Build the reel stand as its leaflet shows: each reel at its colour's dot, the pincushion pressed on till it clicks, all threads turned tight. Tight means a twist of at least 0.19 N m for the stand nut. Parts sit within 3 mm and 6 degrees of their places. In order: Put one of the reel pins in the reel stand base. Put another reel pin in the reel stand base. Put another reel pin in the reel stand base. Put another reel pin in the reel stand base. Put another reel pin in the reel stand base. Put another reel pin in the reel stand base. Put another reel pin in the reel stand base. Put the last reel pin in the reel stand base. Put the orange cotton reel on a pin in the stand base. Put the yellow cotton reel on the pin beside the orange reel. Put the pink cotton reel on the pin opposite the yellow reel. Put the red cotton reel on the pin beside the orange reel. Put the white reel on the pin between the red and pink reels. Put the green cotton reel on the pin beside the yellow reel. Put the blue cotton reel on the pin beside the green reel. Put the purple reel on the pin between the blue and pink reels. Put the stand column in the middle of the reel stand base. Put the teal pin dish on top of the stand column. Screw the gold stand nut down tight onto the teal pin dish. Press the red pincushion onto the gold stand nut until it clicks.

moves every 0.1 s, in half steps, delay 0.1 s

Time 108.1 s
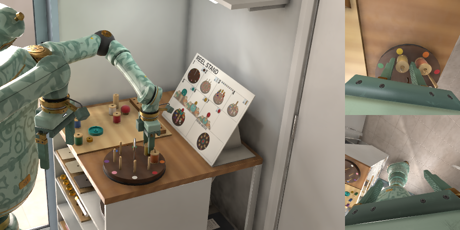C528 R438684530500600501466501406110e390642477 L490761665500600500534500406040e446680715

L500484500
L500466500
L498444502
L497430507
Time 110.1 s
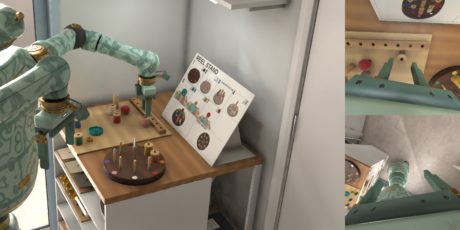C528 R438684531500600501466501406110e390642477 L486756723500600500525500403048e418680729

L500504500
hold
hold
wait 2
L500508498
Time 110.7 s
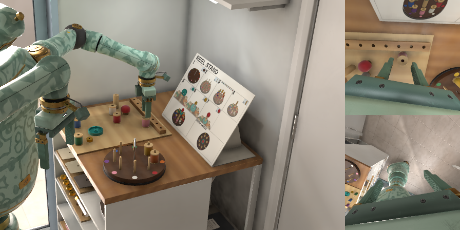C528 R438684531500600500466501406110e390642477 L486756723500600500525500403048e418680729

L498520500
L498532500
L500534500
L500528500
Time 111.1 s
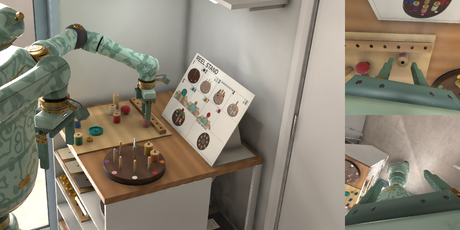C528 R438684531500600500466501406110e390642477 L486760723500600500525500403048e419680729

L500520500
L498510500
hold
hold
